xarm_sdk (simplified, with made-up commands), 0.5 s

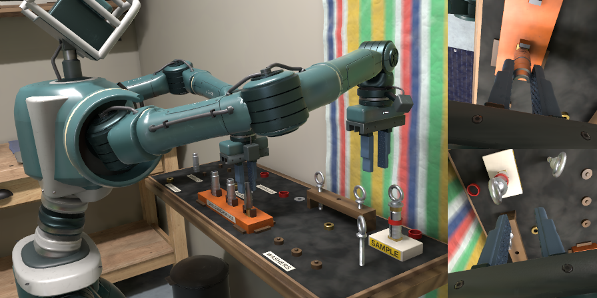R 509 -400 202, -1 0 -100, -100 1 1, 30. L 373 -118 108, 0 0 -100, 100 -1 0, 21. Base. Camera -151 -1025 484, 44 86 -25, 88 -48 -8
right.set_servo_cartesian([508.6, -400.4, 202.0, 179.6, 0.0, -90.5])
right.set_gripper_position(230)
left.set_servo_cartesian([373.2, -118.3, 108.1, 179.8, 0.1, 89.3])
left.set_gripper_position(159)
base.move(0.0, 0.0, 0.0)

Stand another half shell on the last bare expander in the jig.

right.set_servo_cartesian([508.6, -400.3, 202.0, 179.6, 0.0, -90.5])
left.set_servo_cartesian([373.4, -118.2, 95.3, 179.8, 0.1, 89.3])
left.set_gripper_position(136)
base.move(-0.2, 0.2, 0.0)
